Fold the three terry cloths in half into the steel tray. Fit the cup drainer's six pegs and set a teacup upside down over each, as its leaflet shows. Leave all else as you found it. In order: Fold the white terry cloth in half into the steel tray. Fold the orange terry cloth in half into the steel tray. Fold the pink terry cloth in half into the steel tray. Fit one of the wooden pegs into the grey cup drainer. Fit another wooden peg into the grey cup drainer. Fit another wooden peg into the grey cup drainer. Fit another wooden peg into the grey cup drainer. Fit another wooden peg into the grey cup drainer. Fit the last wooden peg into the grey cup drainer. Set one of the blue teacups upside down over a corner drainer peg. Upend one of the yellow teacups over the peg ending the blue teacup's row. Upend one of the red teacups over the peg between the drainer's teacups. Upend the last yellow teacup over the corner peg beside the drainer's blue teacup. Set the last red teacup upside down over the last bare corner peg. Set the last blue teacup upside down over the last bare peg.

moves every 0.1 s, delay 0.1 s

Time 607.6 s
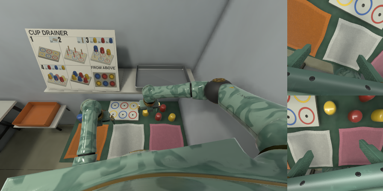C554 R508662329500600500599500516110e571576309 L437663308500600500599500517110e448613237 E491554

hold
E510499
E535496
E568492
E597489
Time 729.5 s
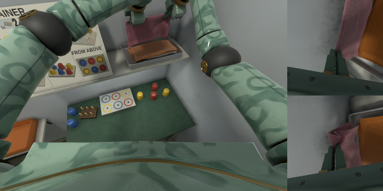C558 R528560409476572565525570433005e557552310 L485560393476572565525570433004e444533311 E500558

hold
hold
hold
R500501499 L500501499
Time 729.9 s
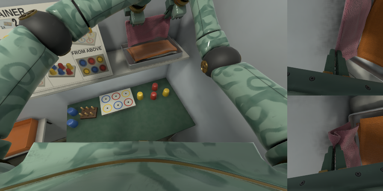C558 R528560409476572565525570433005e557552310 L485560393476572565525569432004e444533311 E500558

R500504499 L500503498
R501506498 L501506498
R501508497499500499500 L501507497
R502510496 L502509496
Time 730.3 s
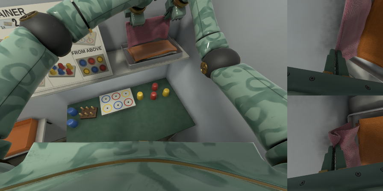C558 R529562409476572565525570433005e557554309 L485562393476572565525569433004e444534311 E500558

R502510494 L502511494499500499500
R503511493 L502511493
R503510492501500500500 L503510492500500500500
R503510491 L503509491
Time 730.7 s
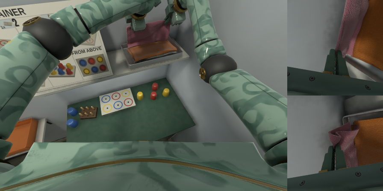C558 R529566407476572565525569432005e558559308 L486566391477572565526569432004e442537311 E500558

R503509491 L503509491
R503509490500500500500e507514494 L504509490500500500500
R503509490 L503509490
R503509491501500501500 L503509490501500501500
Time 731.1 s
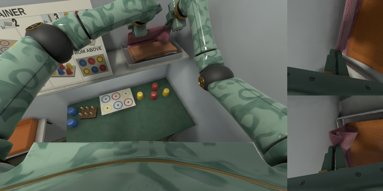C558 R531571403476571566525570433005e560566305 L487571387476572565525570433004e441540311 E500558

R503509491502500501500 L503508490502500501500
R503509490 L503508490502500501500
R503508490502500501500 L504508490502500500500
R504508491502500501500 L504508490502500500500
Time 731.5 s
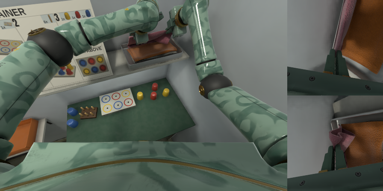C558 R532575399476570568524572435005e563573302 L488575383475570567524572435004e440542311 E500558

R504508491502500501500 L503508491502500501500
R503508490502500501500 L503508491502500501500
R503509490502500500500 L503509490502500501500
R503508490502500500500 L503508490
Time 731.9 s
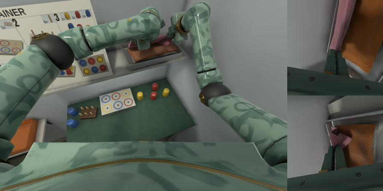C558 R534579395474567570523574437005e565580298 L490578379475567570523574437004e439545311 E500558

R503508490502500501500 L503508490502500501500
R503508490502500501500 L504508490
R503507490502500501500 L504508490502500501500e501502500
R503507490502500501500 L504506489503500501500
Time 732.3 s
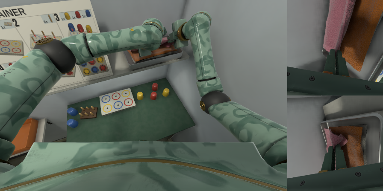C558 R535582391474564572522576440005e567586293 L492582375474565572522576439004e439548310 E500558

R504507490503500501500 L503506489503500501500
R504506489503500501500 L503506489503500501500
R504505489503500501500 L504505489503500501500
R503504490503500501500 L504504490503500501500
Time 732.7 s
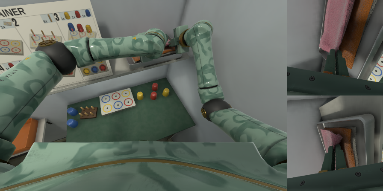C558 R537585387473561574521579443005e569591288 L493585371473561574521579442004e439549310 E500558

R503503492 L503504492
R502502494 L502503494502500500500
R501502496501500500500 L501501495
R500501498
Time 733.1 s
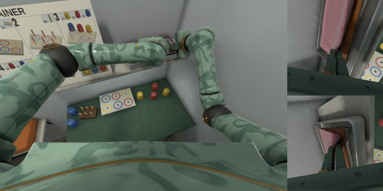C558 R538587383473559576520581445005e571595284 L495587367473559576520581445004e440551310 E500558

L500500499
R500500499
R500500499501500501500
hold
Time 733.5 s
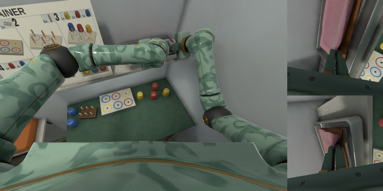C558 R538587383473558576520581445005e571595283 L495587367473558577520581445004e440552310 E500558

hold
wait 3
R499499500
hold
hold
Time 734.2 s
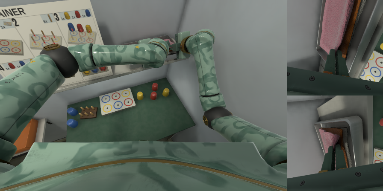C558 R538587383472558577520582446005e571595283 L495587367473558577520581445004e440552310 E500558

hold
R500500499 L500500499
R501500498 L501501498501499501500
R502501497500499500500 L501501497
R502501496 L501501496
R501501496 L501501496
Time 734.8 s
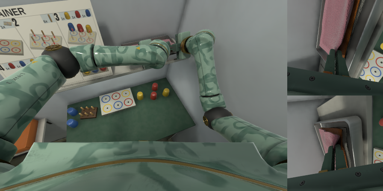C558 R539588382472558577520582446005e572596282 L495587366472558577520582446004e440552309 E500558

R500500497 L500501497
L500501498501500501500
hold
L500499500500500500500
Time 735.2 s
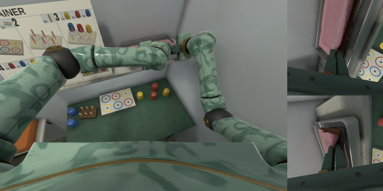C558 R539588381472558577520582446005e572596281 L495588365471557577520582446004e441553309 E500558

hold
hold
hold
hold
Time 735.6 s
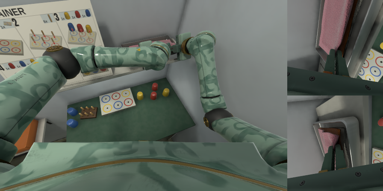C558 R539588381472558577520582446005e572596281 L495588365471557577520582446004e441553309 E500558

R501500499500500500514 L500500499500500500514
hold
hold
hold
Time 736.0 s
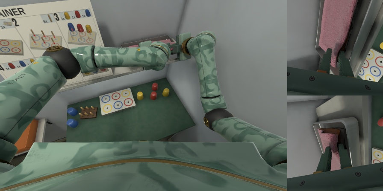C558 R539588381472558576520582446019e572596281 L495588365471557577520582446018e441553309 E500558

hold
hold
hold
hold
hold
R499499500
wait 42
R501498498 L500498498
R501497496 L501497497
R502496494 L502496495
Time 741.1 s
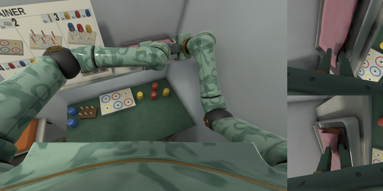C558 R539588381472558577520582446019e572596281 L495588365471557577520582446018e441553309 E500558

R502495493501500500500 L502495493
R502493491 L502493491
R502492489e505501497 L501491490
R500491488 L500490488
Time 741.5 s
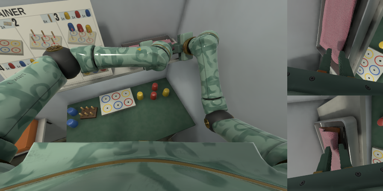C558 R540586378472557577520582447019e573597280 L496586362472557577520582446018e441552309 E500558

R498490487499501500505 L498490487500500500505
R495489485 L495490484499500499500
R492488482499500500509 L492489482499500499509e491490502
R488489480498500499500 L489489480498499500500e489481503
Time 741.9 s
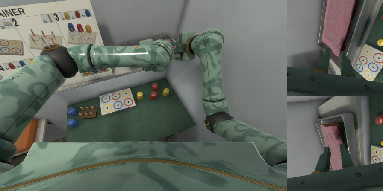C558 R539582372472558577519582446024e573598279 L495581356472558577520582446023e439552310 E500558

R486490479498500499506 L486490479498499500506e488471504
R487492480498500499500 L486492480498499500500e488468503
R488495482498500499503 L487495483497499500503e491470501
R490496486 L491496487e493474501
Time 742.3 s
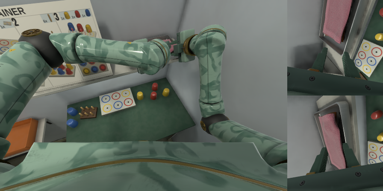C558 R534577364473560576521580444037e569599279 L490577348473559576520580444037e434541311 E500558

R493497490499500500500e495502502 L493498490e495481500
Re498499501 L496499495499500500500e497490500
R499498499
L500501499
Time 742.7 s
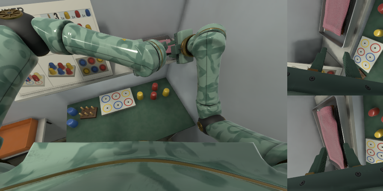C558 R531576359473561575521580443040e566599278 L487576344473561575521579443040e432533311 E500558

hold
hold
R501502499499498498500
R502507498499496495500e501501497
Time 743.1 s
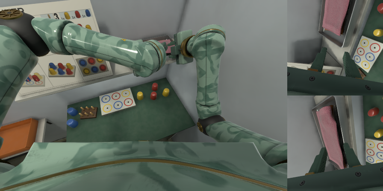C558 R531576359473561574521579443040e566599278 L487576343473561574521579443040e432533311 E500558

R504514496500493490500e502504493
R506523493500488485500e503507489
R508530491499484480500e504509486
R509535488499480477500e505509484
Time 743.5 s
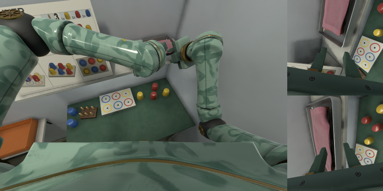C558 R533584357474566570543573447040e567601275 L487576343473561574521579443040e432533311 E500558

R510540485498477474500e506510481
R512543482497474473500e506510479
R512544480497472473500e506509478
R512544478497470474500e507509477
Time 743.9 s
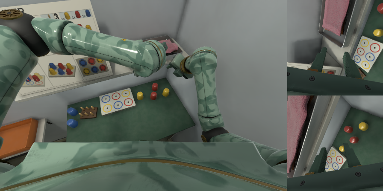C558 R538602351479577560583547469040e570605267 L487576343473561574521579443040e432533311 E500558

R512541477496470476500e506508478
R512537477496471479500e505506480
R511532478496473482500e505505482
R509527480496477485500e504504485
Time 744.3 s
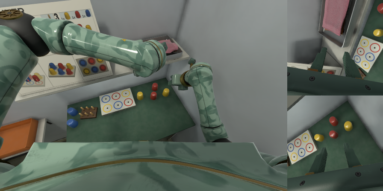C558 R543620341483586547598515510040e573609257 L487576343473561574521579443040e432533311 E500558

R507521484497482488500e503503488
R504514489498487492500e502502491
R502508493498493496500e501501495
R501503497499497499500e500500498
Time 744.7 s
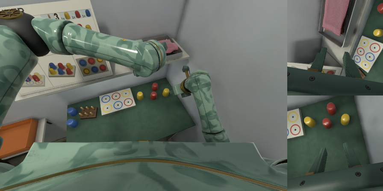C558 R546628335486590540594500534040e575610252 L487576343473561574521579443040e432533311 E500558

hold
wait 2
L500500499
L501502498499500498500
L504505496497500496500
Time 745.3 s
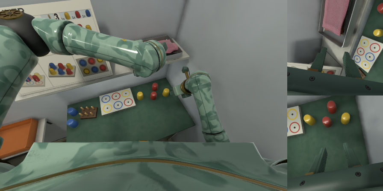C558 R546628335485591540594500535040e575610251 L487576343473561574521579443040e432533311 E500558

L506508493496500494500e496513500
L508511491495500491500e496521499
L510513490494499489500e495526498
L511515488492498486500e496531496
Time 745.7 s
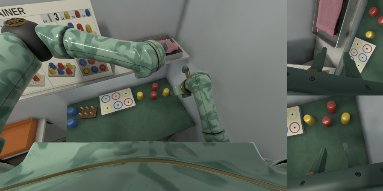C558 R546628335485591540594500535040e574610251 L490579341479568570528573438040e430538311 E500558

L511517486491498484500e493535494
L510517485490497482500e491538491
L509516486490495481500e491541488
L507516486489493480500e491544484
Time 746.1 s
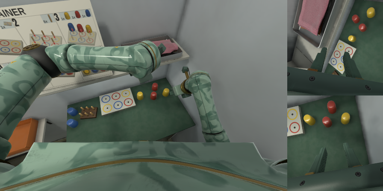C558 R546628335485591540594500535040e575610251 L495587335493580560546556431040e427553308 E500558

L503517488489491479500e489547479
L499517490489489479500e487547474
L493518492489486479500e487547469
L487519494489484479500e486546464
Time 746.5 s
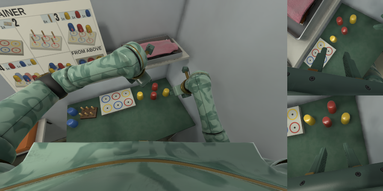C558 R546628335485591540594500535040e575610251 L496594330513588546569526432040e423573299 E500558

L480521495490482481500e486544459
L473523496490480483500e485540454
L466526496491478485500e485535450
L460528495492477488500e485530447
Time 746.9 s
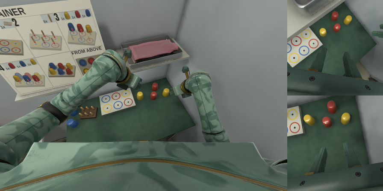C558 R546628335485591540594500535040e575610251 L488603328527589538588493452040e417592282 E500558

L454530492493477491500e485525445
L449531489493477493500e485520444
L444531486494477496500e486514444
L442529482495478499500e486508445
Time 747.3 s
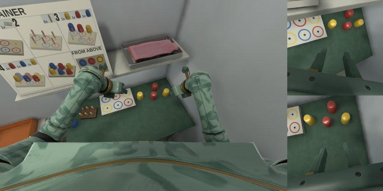C558 R546628335485591540594500535040e575610251 L468616324528588537596475486040e410603258 E500558

L441526479496479501500e487502447
L442523477496480503500e488498450
L444520475497482505500e489495455
L447516474497484506500e490492458
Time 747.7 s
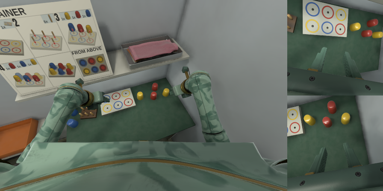C558 R546628335485591540594500535040e575610251 L443628316516591538595475519040e404604234 E500558

L450511474498486507500e491490463
L455508476498489507500e492489468
L461505479498491507500
L467502481499492507500
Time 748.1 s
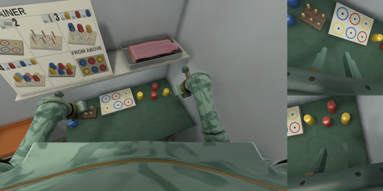C558 R546628335485591540594500535040e575610251 L421633304500593537591484539040e400600217 E500558

L474501484499494506500
L480500488499495504500
L487500492499497503500
L493500496
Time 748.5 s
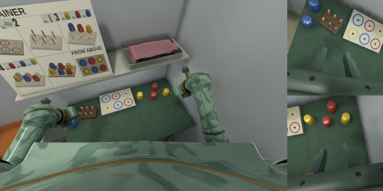C558 R546628335485591540594500535040e575610251 L409633297489593536587492548040e397596209 E500558

L497500499500499501500
hold
hold
hold
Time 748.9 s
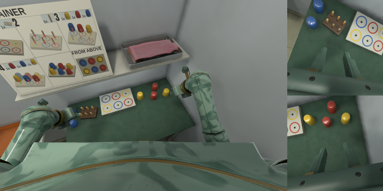C558 R546628335485591540594500535040e575610251 L407633296487593535587493549040e397595208 E500558

B502496500
B508488500
B512481500
B511482500
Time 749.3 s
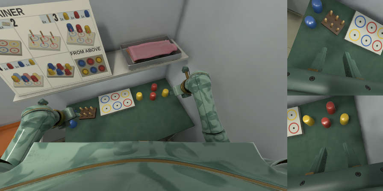C558 R546628335486591540594500535040e575610251 L407634297487593535587493549040e397595208 E500558

hold
hold
hold
hold
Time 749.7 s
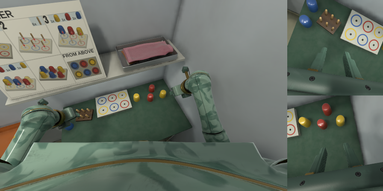C558 R546628335485591540594500535040e575610251 L407633296487593535587493549040e397595208 E500558

hold
hold
hold
hold
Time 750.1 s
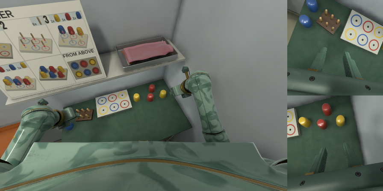C558 R546628334485591539594500535040e574610251 L407633296487593535587494549040e396595207 E500558

R499500499 L499501499
R501505500e503504501 L501504500e499504500
R502512501e506510502 L501511500e498510500
R500518500e507517502 L500518500e498516501
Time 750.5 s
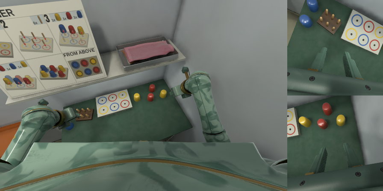C558 R546629334485591540594500535040e575610251 L407634296487593535587494549040e397594208 E500558

R499523500e507520501 L499524500e498519500
R499526500e508520500 L500527500e499520500
R501524500e507519501 L501523500e499519500
R501520500e505519501 L501519500e499519500
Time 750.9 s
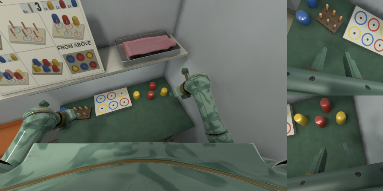C558 R546630334485591540594500535040e579609251 L407635295487593535587494549040e397593207 E500558

R500520499e505519502 L500519500e499519500
R500521499e506519502 L499521500e499519500
R500520500e506519502 L500520500e499519500
R500519500e506519503 L500519500e498518500
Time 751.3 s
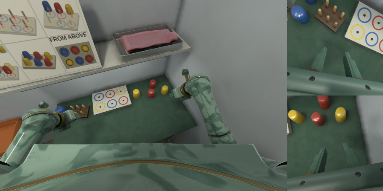C558 R546630332485591540594500535040e581608250 L407635294487593535587493549040e396593206 E500558

R500519500e508519504 L500519499e498518501
R500515500e509518506 L500515499e497518501
R500508500e509511506 L500508500e497512501
Re507502504
